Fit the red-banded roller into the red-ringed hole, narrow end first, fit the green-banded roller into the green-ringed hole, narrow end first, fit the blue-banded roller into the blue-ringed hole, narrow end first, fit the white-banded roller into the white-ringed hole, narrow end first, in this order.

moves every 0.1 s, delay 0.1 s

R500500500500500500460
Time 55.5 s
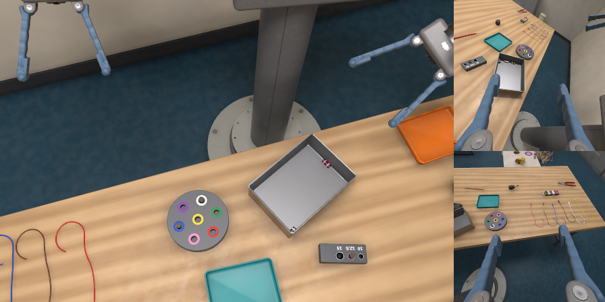C567 R424657352503568427404481478124e392657464 L565676355422553467448473581124e663700414

R501500495500499500460
R504500487501498500460
R515504475502496500500
R532511463504494500460
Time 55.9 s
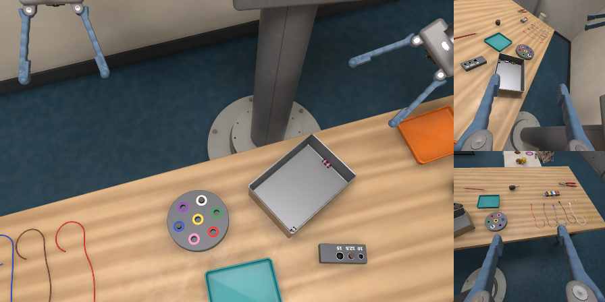C567 R425657350504568427405481476108e391656463 L565676355422553467448473581124e663700414

R550519455505492500460
R565525451505491500460
R575530453505490500460
R581534457505489499500
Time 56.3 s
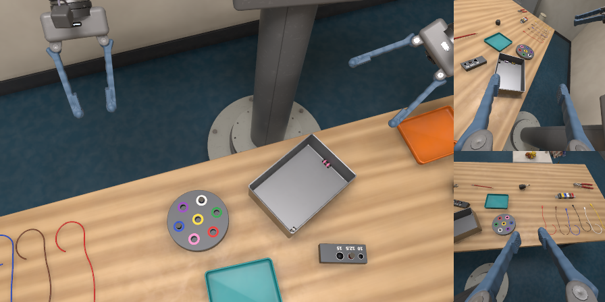C567 R441663335510572432407482467032e386648444 L565676355422553467448473581124e663700414

R585537465505489499500
R587539473504489499500
R587540480504489499500e522490413
R585539486504489498500e528493418
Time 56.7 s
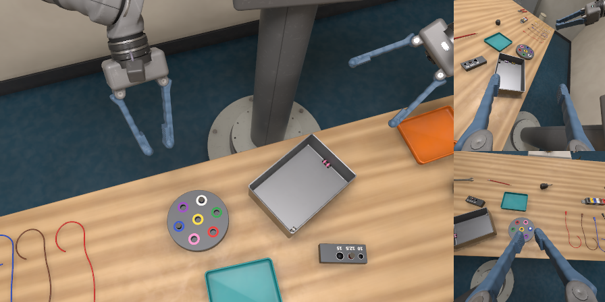C567 R469675324519576438412485455023e387641413 L565676355422553467448473581124e663700414

R582537483504489498500e534496421
R579534477503489498500e540501424
R577533470503489498500
R576532466503489497500
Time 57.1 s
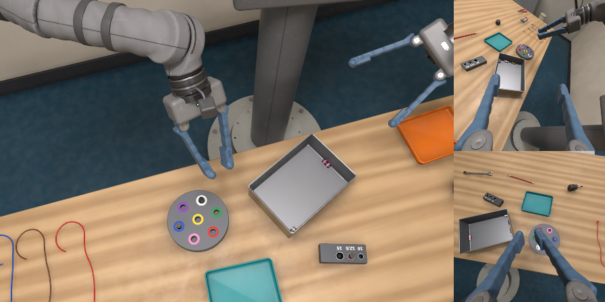C567 R496688318527579444418489444023e398640386 L565676355422553467448473581124e663700414

R576532465503488497500
R575532464502488497500
R575531464502488497500e557518451
R575531464501489497500e559519456
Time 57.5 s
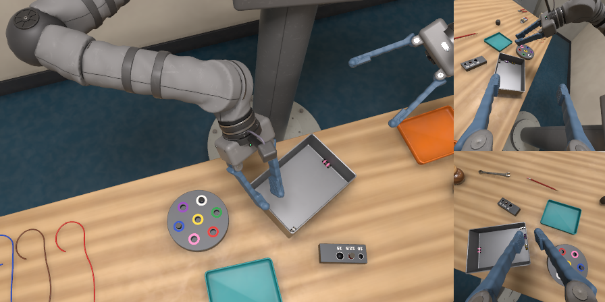C567 R521698306536580452426493433023e415644364 L565676355422553467448473581124e663700414

R575530463501489496500e561521461
R575531463501489496500e563524467
R573530464501489496500e563525472
R569528466500490496500e562524478
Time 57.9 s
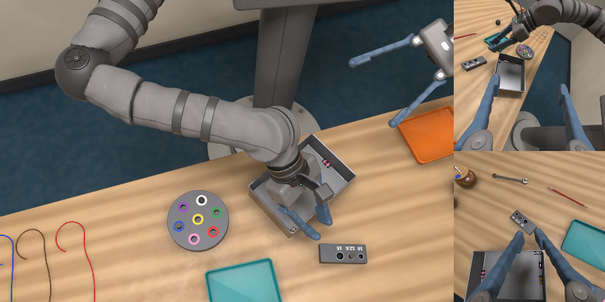C567 R546709295544580459435497424023e436650350 L565676355422553467448473581124e663700414

R556526472500492496500
R539523480499495497500
R522520488499497498500
R510517494
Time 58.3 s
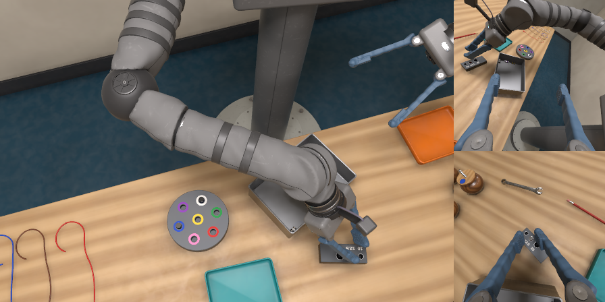C567 R564717287550579464442500419023e454657344 L565676355422553467448473581124e663700414

R502513496
hold
hold
hold
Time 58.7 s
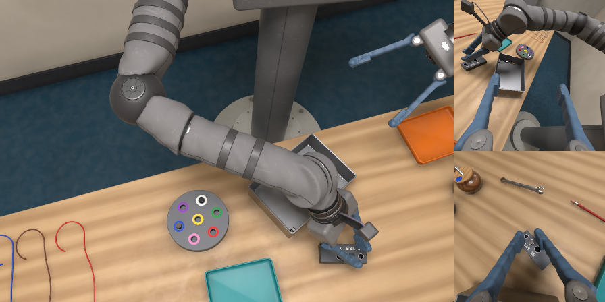C567 R565722285551578464442500418023e457661344 L565676355422553467448473581124e663700414

R500500500
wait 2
R500503500
R500507500
R500513500501501499500
R500516500
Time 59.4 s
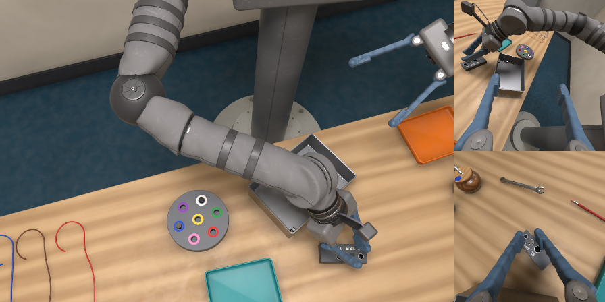C567 R565722285551578464442500418023e457662344 L565676355422553467448473581124e663700414

R499515500
R499512500
R499507500500501500500
R500504500500501500484
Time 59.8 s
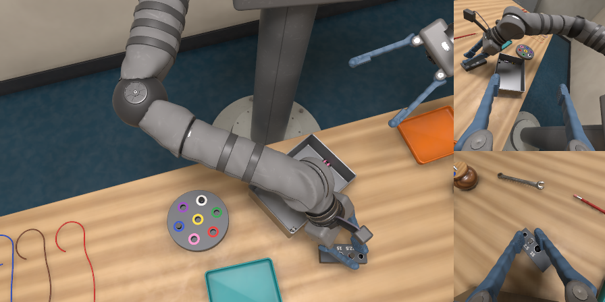C567 R565727285551578464442501419023e457665345 L565676355422553467448473581124e663700414

R500502500500499500500
R500501500499498501500
hold
hold
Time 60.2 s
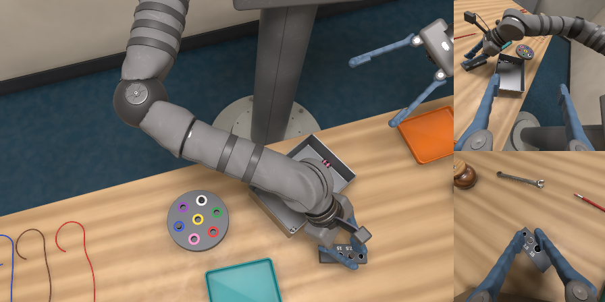C567 R565728285551578464442501419019e457665345 L565676355422553467448473581124e663700414

hold
hold
R500500500500500500496
R500500500500500500504
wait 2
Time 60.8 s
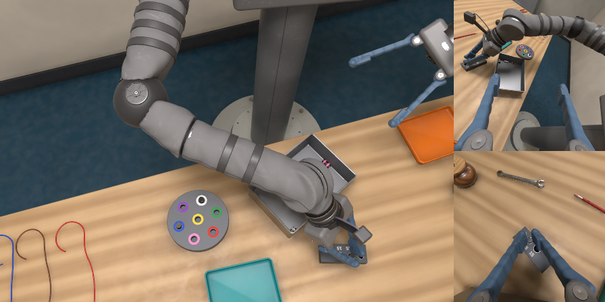C567 R565728285551578464442500418010e457665345 L565676355422553467448473581124e663700414

R500495500
R500489500
R500480500
R500476500
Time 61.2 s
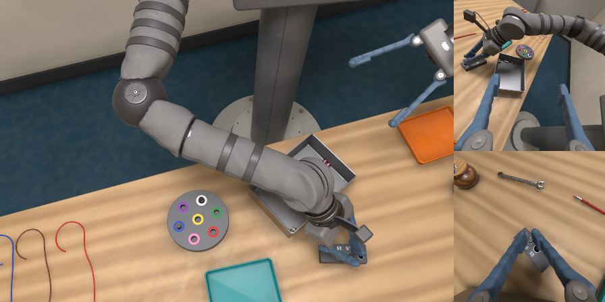C567 R565726285551578464442500418010e457664345 L565676355422553467448473581124e663700414

R500476500
R499479501
R490484502501502500500
R479489504501504500500
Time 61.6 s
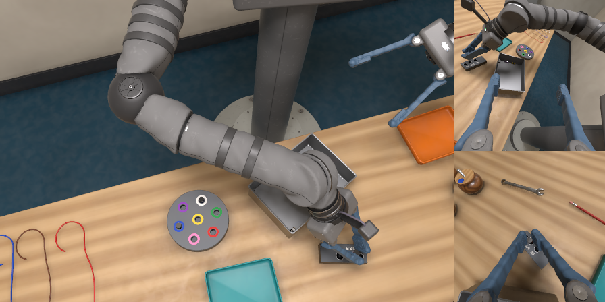C567 R565719285551578464442500418010e456660344 L565676355422553467448473581124e663700414

R462494506501506501500
R448497508502508501500
R438499510502510502500
R434500511502511501500
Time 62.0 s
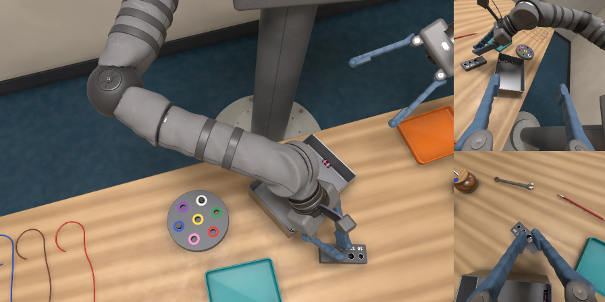C567 R552717287548579461437500423010e447658346 L565676355422553467448473581124e663700414

R432501512502512502500e449492525
R431501512501512501500e449492528
R431501512501512501500
R431501512501512501500
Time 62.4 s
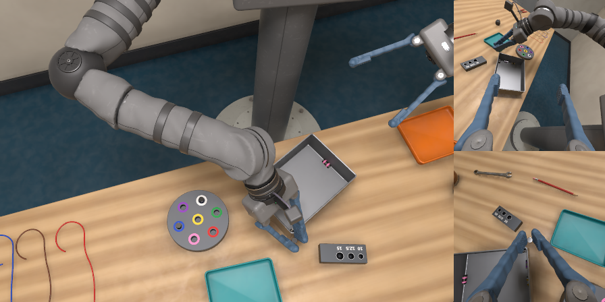C567 R530717291541580456427500432010e430656354 L565676355422553467448473581124e663700415

R431501511501512501500
R431500511501512501500
R433500511501511501500
R437500511500511501500
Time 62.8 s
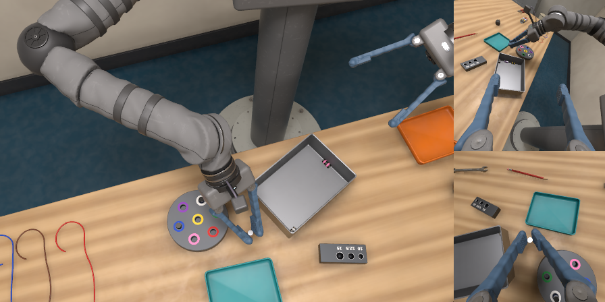C567 R507717295534580451418500443010e414655366 L565676355422553467448473581124e663700415

R450502509500509501500
R464505506500507500500
R480508503
R490510501e496499505
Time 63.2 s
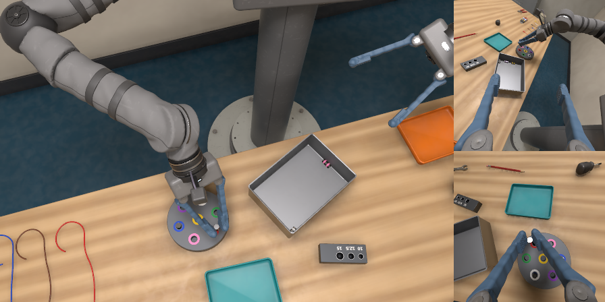C567 R491718297529580448413500451010e404654377 L565676355422553467448473581124e663700414

hold
R499504500
hold
hold
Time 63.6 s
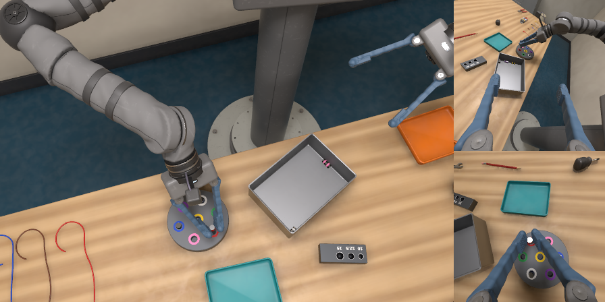C567 R489720298529580448412500452010e403654379 L565676355422553467448473581124e663700414

hold
R501502500
R501505500
R500510500
R500515500
R500518500
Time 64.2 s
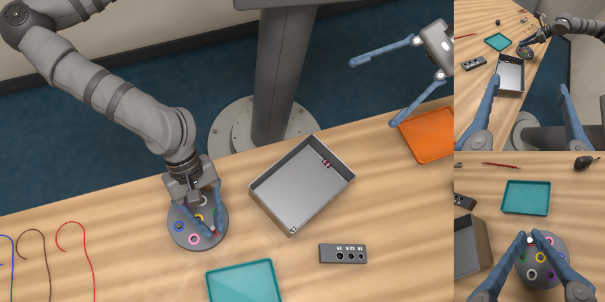C567 R489721297529580448412500452010e403654378 L565676355422553467448473581124e663700414

R500519501
R500515500
R500511500
R500506500
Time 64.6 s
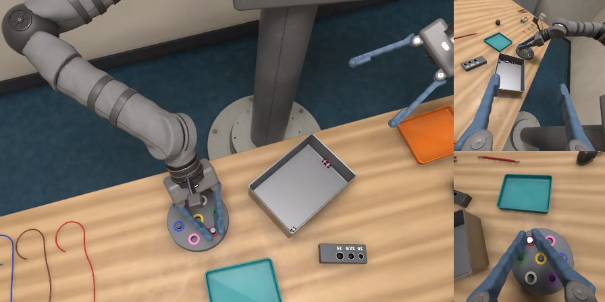C567 R489727298529580448412500452010e404657378 L565676355422553467448473581124e663700414

hold
hold
hold
R500500500500500500512
hold
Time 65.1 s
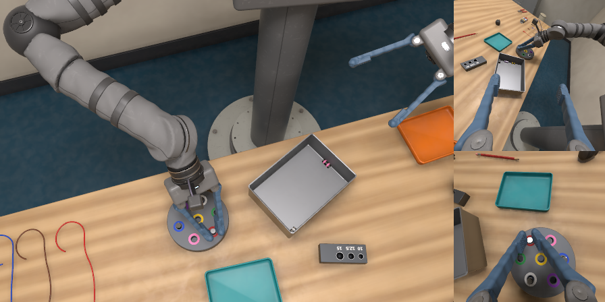C567 R489728297529580448412500452010e404657378 L565676355422553467448473581124e663700414

hold
hold
hold
R500497500
R500492500
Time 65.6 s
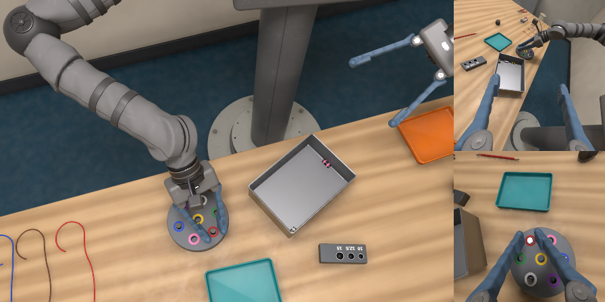C567 R489728297529580448412500452023e404657378 L565676355422553467448473581124e663700414

R500486500
R498483500
R491487501500502500500
R481493503500504500500
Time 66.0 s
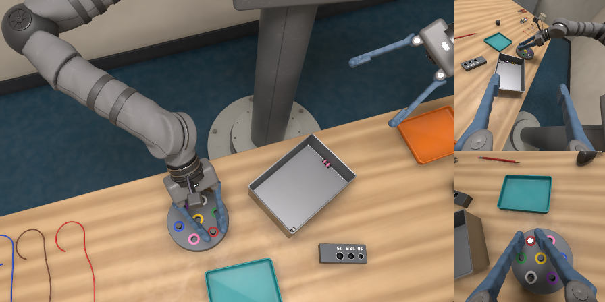C567 R489725298529580448412500452023e403656379 L565676355422553467448473581124e663700414

R465499506500508500500
R452501507501510500500
R452501507501510500500
R461501506500508500500
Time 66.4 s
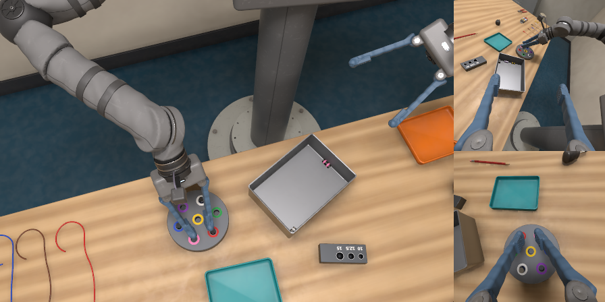C567 R480723299525580446409500458023e399655385 L565676355422553467448473581124e663700414

R478501504500505501500
hold
R497500500
hold
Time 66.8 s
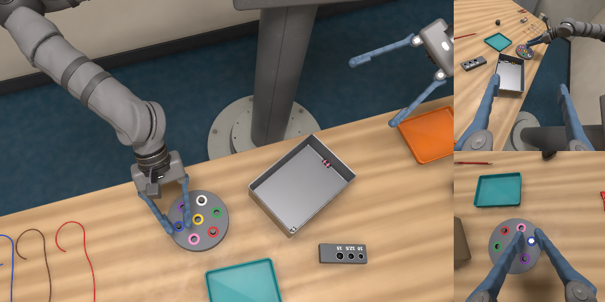C567 R470724300521581445406500465023e395654391 L565676355422553467448473581124e663700414

hold
R500505500
R500510500500501499500
R500514500
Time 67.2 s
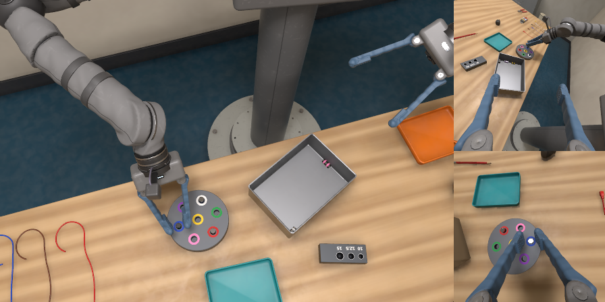C567 R470724300520581445406500465023e395654391 L565676355422553467448473581124e663700414

R500514500500501499500
R500511500500501499500
R500507501500501499484
R500503500500500500500e500497499
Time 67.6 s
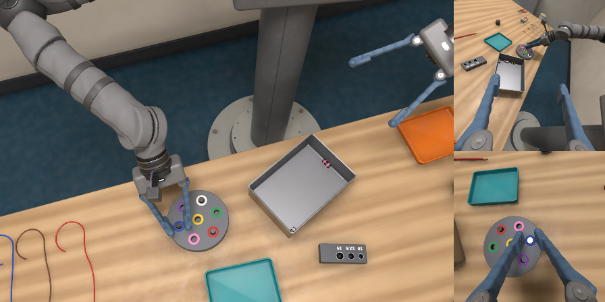C567 R470728300521581445406501466022e396655390 L565676355422553467448473581124e663700414

R500502500500499501500
R500502500500498501500
R500501500
hold
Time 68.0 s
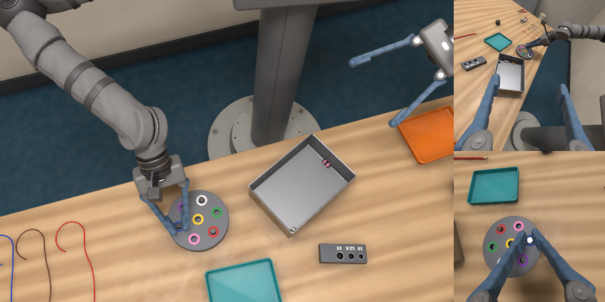C567 R470729300521581445406500465010e396654390 L565676355422553467448473581124e663700414

hold
R500501500500500500504
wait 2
R500496500
R500490500
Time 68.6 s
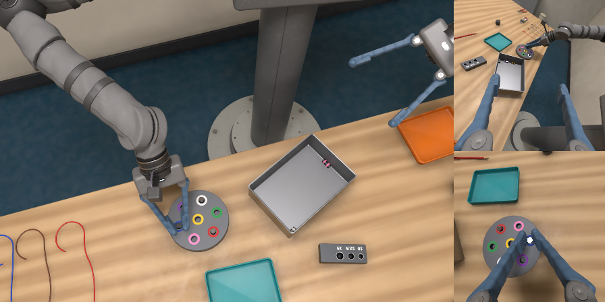C567 R470729300521580444406500465010e396654390 L565676355422553467448473581124e663700414

R500481500
R501476501
R505479502500499500500
R512486504501497500500
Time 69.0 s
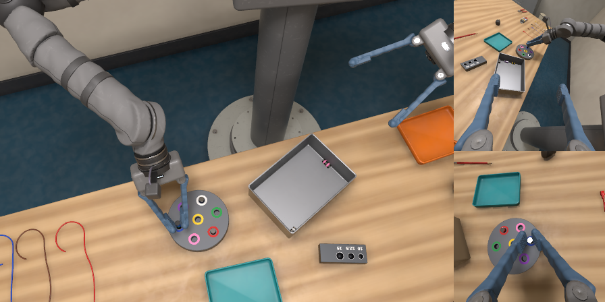C567 R470723301521580444406500465010e395653391 L565676355422553467448473581124e663700414

R524495509501495500500
R536501513501492501500
R545504517500490501500
R546505517500489500500
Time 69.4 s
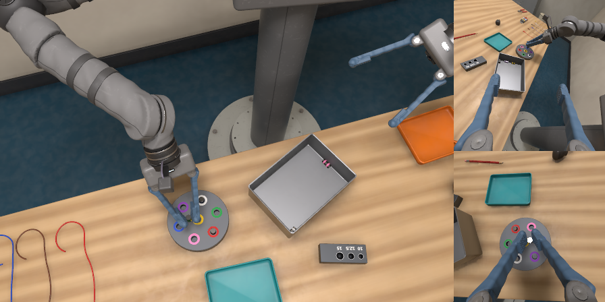C567 R478721303524581446409500459010e396653389 L565676355422553467448473581124e663700414

R538504515500491500500
R527502511501494499500e508501488
R516501506
hold
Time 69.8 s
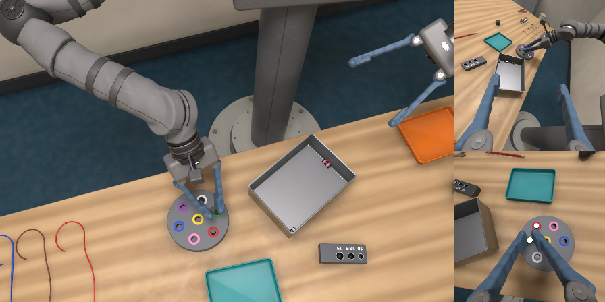C567 R490722308529581449413500451010e400655383 L565676355422553467448473581124e663700414

R502501501500499500500
hold
hold
R500501500
R500503500
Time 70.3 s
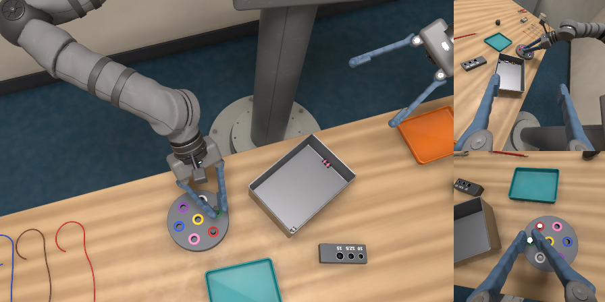C567 R491722309530581450414500450010e400655382 L565676355422553467448473581124e663700414

R500507500
R500511500
R500513500
R500513500
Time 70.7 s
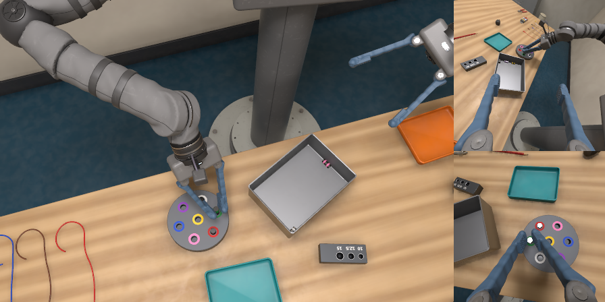C567 R491724309529581450414500450010e401655382 L565676355422553467448473581124e663700414

R500511500
R500508500
hold
hold
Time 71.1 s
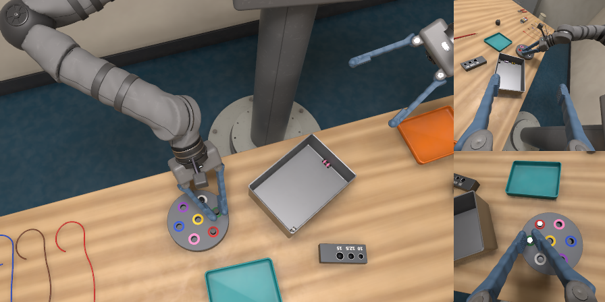C567 R491728309530581450414500450010e401657382 L565676355422553467448473581124e663700414

hold
hold
R500500500500500500512
hold
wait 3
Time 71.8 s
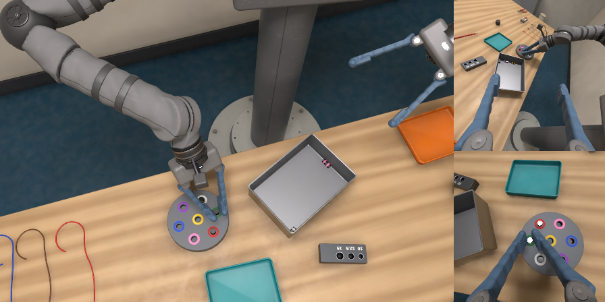C567 R491728309530581450414500450011e401657382 L565676355422553467448473581124e663700414

hold
R499498500
R500495500
R500489500
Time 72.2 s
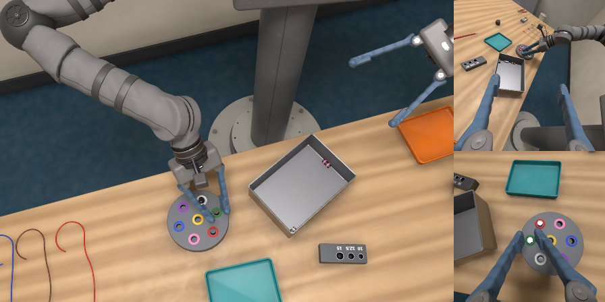C567 R491728309529581450414500450022e401657382 L565676355422553467448473581124e663700414

R501484500
R498485502
R494490505500501500500
R487496510501503500500
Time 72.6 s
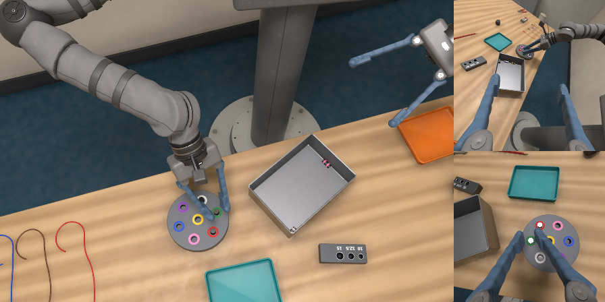C567 R491724309530581450414500450022e400656383 L565676355422553467448473581124e663700414

R480500515501505500500
R478502518501505501500
R480502516500505501500
R487501511
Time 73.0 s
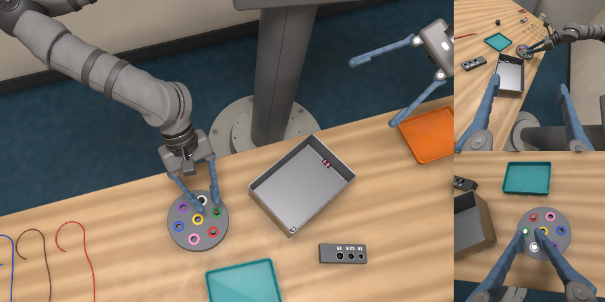C567 R485723314527582449411500454022e397654388 L565676355422553467448473581124e663700414

R493501506
hold
hold
hold
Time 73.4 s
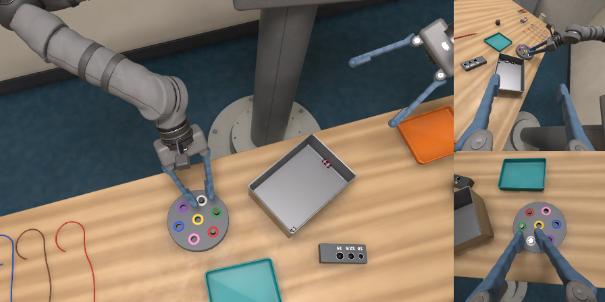C567 R482724316525582448410500456022e395654391 L565676355422553467448473581124e663700414

R500505500501501499500
R500509500
R500514500
R500514500500501500500
R500511500
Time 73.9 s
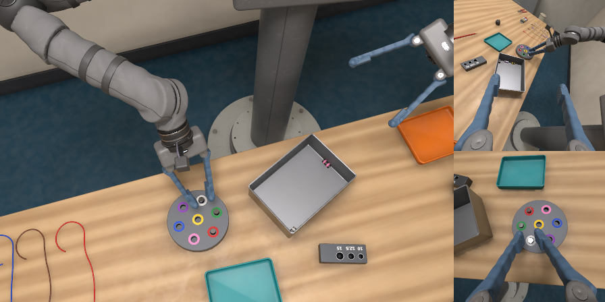C567 R482726316526582448410501457022e395655391 L565676355422553467448473581124e663700414

R500506500500501500484
R500502499500499500500
hold
hold
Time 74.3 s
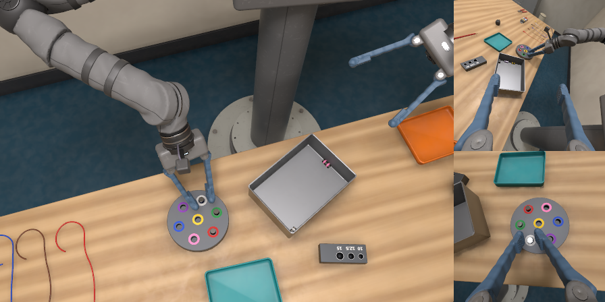C567 R482728316525582448410501457022e396656391 L565676355422553467448473581124e663700414

R500502500500499501500
hold
hold
R499501500500500500500
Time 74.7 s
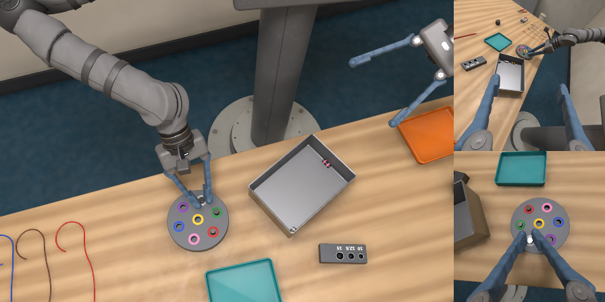C567 R482729315525582449410500456010e396656391 L565676355422553467448473581124e663700414

R499501500500500500504
hold
hold
R500495500
